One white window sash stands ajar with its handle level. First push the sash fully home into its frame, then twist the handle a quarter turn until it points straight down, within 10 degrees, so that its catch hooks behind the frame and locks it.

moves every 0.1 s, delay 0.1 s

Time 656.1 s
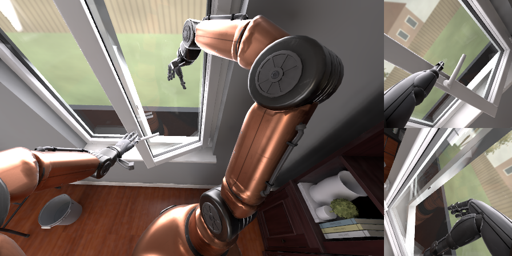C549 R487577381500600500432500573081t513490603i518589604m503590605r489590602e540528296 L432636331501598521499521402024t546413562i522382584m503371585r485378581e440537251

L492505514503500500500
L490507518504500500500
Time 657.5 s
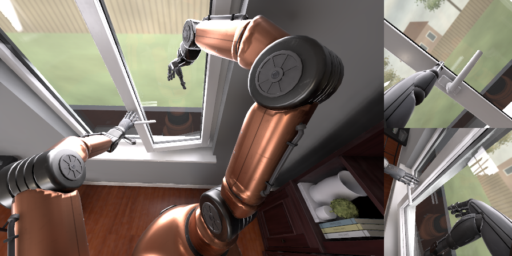C548 R487577381500600500432500573081t513490603i518589604m503590605r489590602e540528296 L417645381502585552497552415023t546413562i522382585m504371586r485378582e430575278

L497503535507500500500i500499499e504540514
L499502528506500500500i500499499
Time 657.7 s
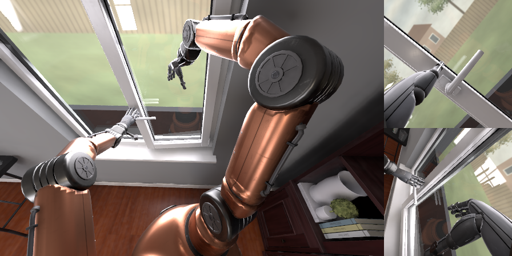C549 R487577381501600500432500573081t513490603i518589604m503590605r489590602e540528296 L417646389502583556497556417023t546413562i522383586m503371585r485378582e430584281

L501501522505500500500
L500500517504500500500i500499498
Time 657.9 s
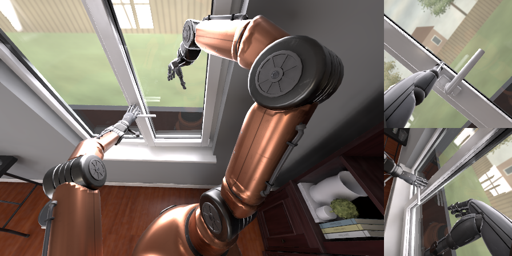C549 R487577381501600500432500573081t513490603i518589604m503590605r489590602e540528296 L417646394502581558497558419023t546413562i522382585m503371585r485378582e431588282

L499500512
L501499510
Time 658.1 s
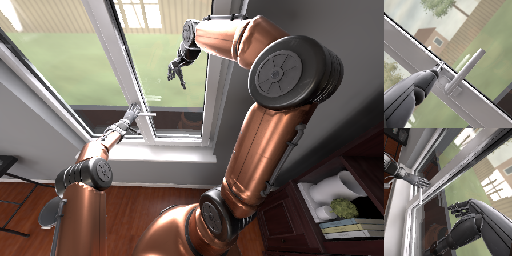C548 R487577381500600501432500573081t513490603i518589604m503590605r489590602e540528297 L416647398502579561497561421023t546413562i522382585m505371586r485378582e431594284

Li500496496
L503502508
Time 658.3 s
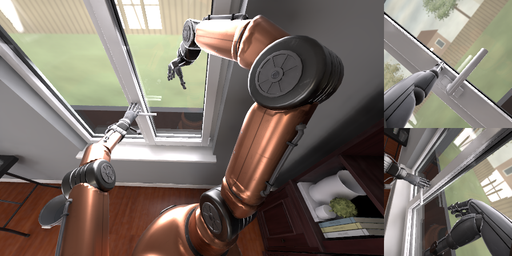C548 R487577381500600501432500574081t513490603i518589604m503590605r489590602e540528299 L416646400502577564497564423021t546413562i522383586m508374589r485378582e431598286

L505502508496500499500m496496496
Li500500499m492495495
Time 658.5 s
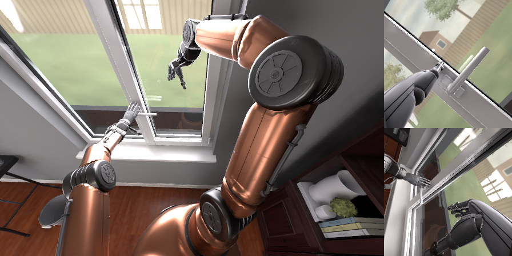C548 R487577382500600501432500574081t513490603i518589604m503590605r489590602e540528299 L415646400501576565497565424022t546413562i522381583m510375589r485378582e431599286

Li500500499m490495494
L507501505m489494494
